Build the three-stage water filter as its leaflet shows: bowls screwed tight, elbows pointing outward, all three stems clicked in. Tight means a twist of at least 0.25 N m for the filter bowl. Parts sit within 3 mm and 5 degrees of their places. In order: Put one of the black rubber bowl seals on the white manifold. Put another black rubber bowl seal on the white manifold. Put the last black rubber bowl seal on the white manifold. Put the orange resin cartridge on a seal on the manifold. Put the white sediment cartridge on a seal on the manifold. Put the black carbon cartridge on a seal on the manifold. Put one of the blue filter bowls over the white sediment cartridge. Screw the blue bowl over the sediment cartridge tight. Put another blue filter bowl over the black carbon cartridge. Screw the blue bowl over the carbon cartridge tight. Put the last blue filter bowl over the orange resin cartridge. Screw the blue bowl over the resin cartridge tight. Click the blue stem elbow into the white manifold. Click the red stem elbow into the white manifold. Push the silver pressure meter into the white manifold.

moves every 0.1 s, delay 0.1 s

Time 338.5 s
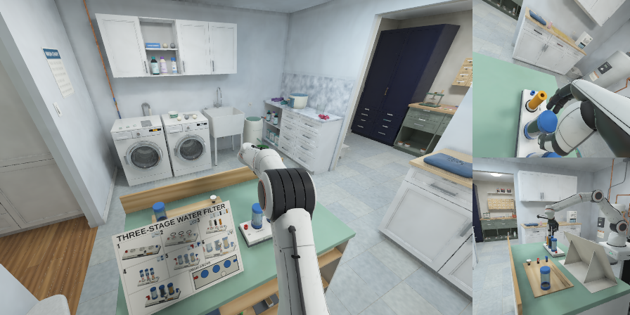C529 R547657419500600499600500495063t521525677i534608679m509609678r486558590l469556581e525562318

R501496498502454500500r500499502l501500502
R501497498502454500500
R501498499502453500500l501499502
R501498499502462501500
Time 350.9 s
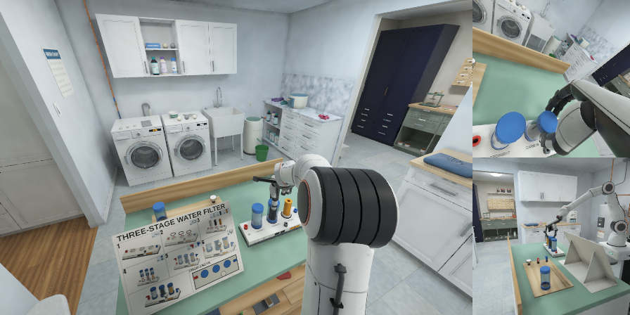C529 R547659419500600500524500597049t521529677i534599678m509599678r486561579l469560572e535547294

R498501498499520499500
R498501498499520499500
R498501498499520499500
R498501498499523499500
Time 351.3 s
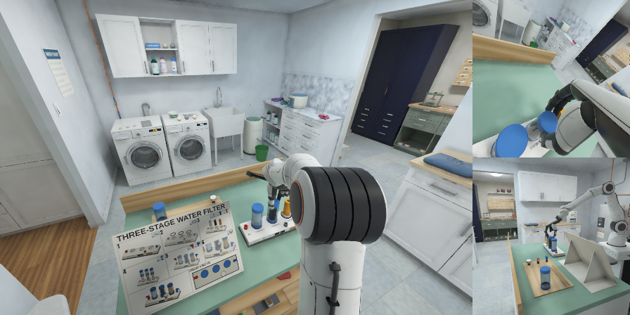C529 R547659419500600501554500584049t520529677i534599678m508599678r486561579l469560572e532548296

R498501498499532500500
R498501498499541500500
R498501499498545500500
R498502499498547500500
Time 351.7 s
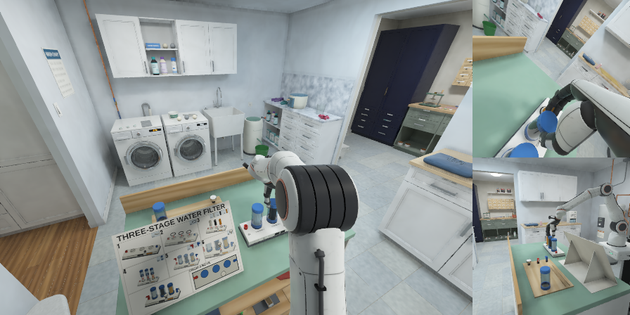C529 R548658419500600501587500550049t521529677i534599678m509599678r486561579l469560572e529550302

R498502499498546500500
R497502499498546500500t504517497
R498502499498546500500
R498502499498543501500
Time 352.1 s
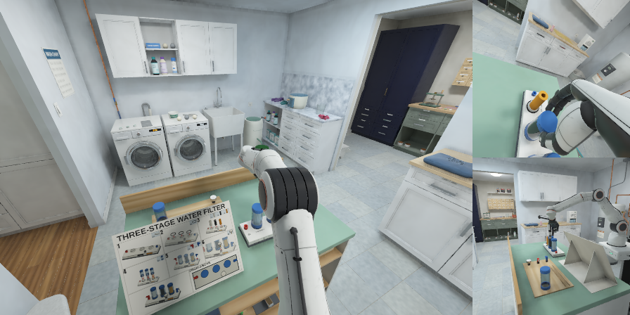C529 R548658419501600501598499482049t521529677i534599678m509599678r486561579l469560572e525562319

R498502500499541501500
R498502500499536501500
R499502500499530502500
R499501499499528502500
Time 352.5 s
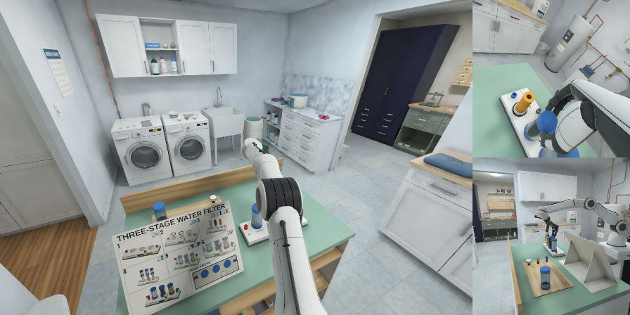C529 R548658419502600500573499431049t522529677i534600678m509599678r486561579l469560572e526579334

R499502500500521501500t502509499i499494499m500496499
R499502500t500501500i500499500m500499500
R499501500t500499500i500501500m500501500
R499499500500498501500t500499500i500502500m500502500
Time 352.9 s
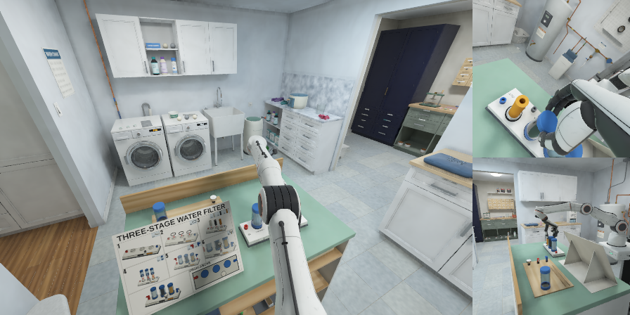C529 R547659419501600500554499416051t522528677i534601679m509600678r486561579l469560572e528590341

R499498499500492501500t500498500i500502500m500502500
R500497499500482501500t500497500i500502500m500502500
R500497499500474501500t500495500i500507500m500507500r500499502l500499502
R499497499501471500500t500497500i500506499m500506500r500497509l501497507
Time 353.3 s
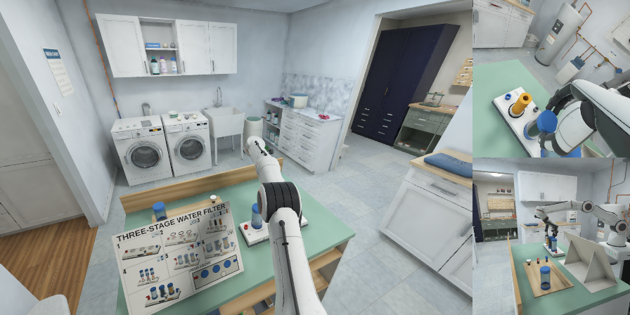C529 R547658419500600499569499428056t522526677i534604679m509603678r486561579l469560572e527585338

R499497499501466500500t500499500i500504499r500498506l500498505
R499497499501462500500r500496506l501498507
R500496499502459500500t500501500i500499500r500497505l501499506
R500496498502456500500
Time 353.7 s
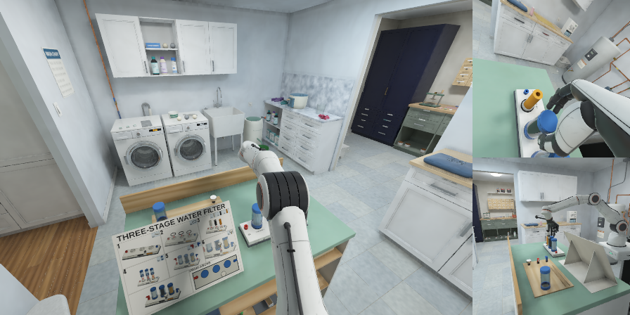C529 R547658419499600499596500473063t522524677i534609678m509608678r486557588l469556580e525570326

R500496498502456499500r500500503
R500496499501455499500r500501502l500500501
R501497499501454500500r500501502
R501497498502455501500
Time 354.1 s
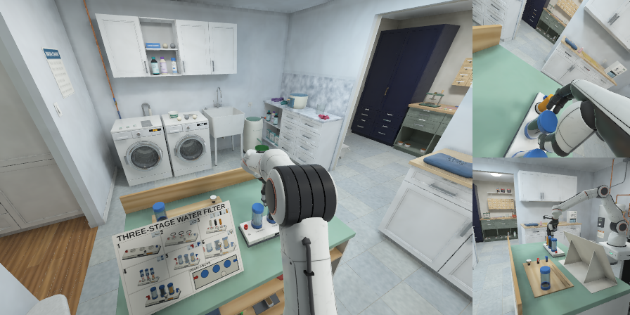C529 R547658419500600498592500540062t522525677i534608678m509609678r486556592l470556584e527555309

R501497498502456501500r500501501
R501497499502463500500
R502498499502473500500
R501498499502481501500
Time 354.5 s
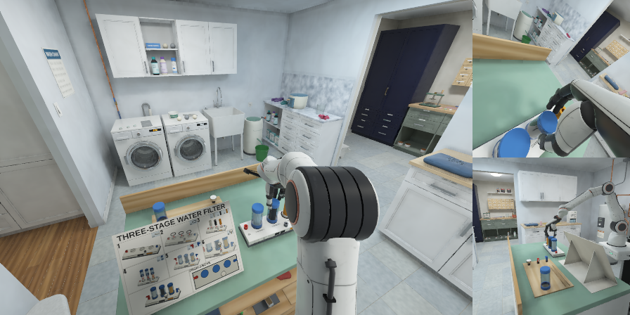C529 R547658419501600499552501585062t522525677i534608678m509609678r486557593l469556584e532548297

R501498499501483501500
R502498499501482501500
R502498499501482501500t500502500i500498500m500498500
R502499499501483501500t500505500i500495500m500495500
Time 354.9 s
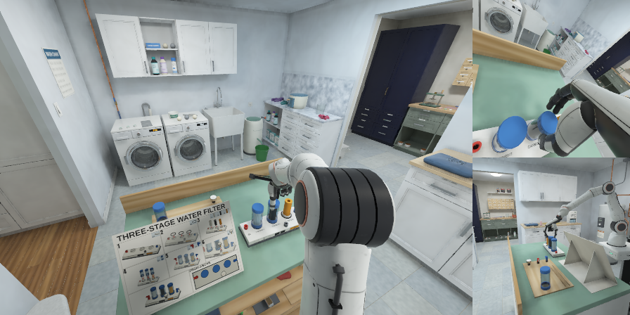C529 R547658419500600499524500597062t522525677i534608678m509608678r486557593l469556584e535547294

R501499499500484500500
R501499499500484500500t499505500i500495500m500495500
R501499499501484501500t499504500i500495500m500495500
R502499499501484501500t499499500i500495500m500495500
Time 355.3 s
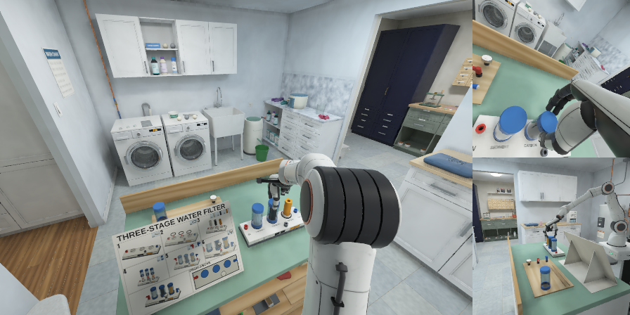C529 R547658419501600500499500600051t522529677i534602678m508602678r486557593l469556584e537547295

R501499500500483501500t499502500i499499500m500499500
R501501500500489501500t500509498i499497499m500497498r500500498l501500498
R500503499t500517497i499495499m500495498r500500496l501501496
R500503499t500519496i499494498m500495498r500500496
